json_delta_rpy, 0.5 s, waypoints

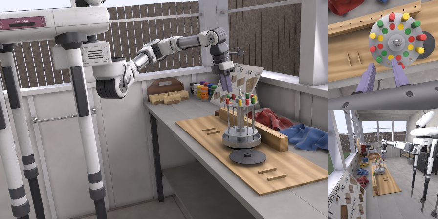R 712 -73 1098, 18 -1 -98, -1 -100 1, 34. Base. Camera 111 -1238 1376, 25 93 -26, 96 -28 -8

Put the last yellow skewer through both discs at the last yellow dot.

{"arm": {"position": {"x": 90.9, "y": 172.0, "z": -10.6}, "rotation": {"roll": 0.4, "pitch": 0.0, "yaw": 0.0}}, "base": {"forward": -0.1, "left": -0.2, "turn_left": 0.0}}
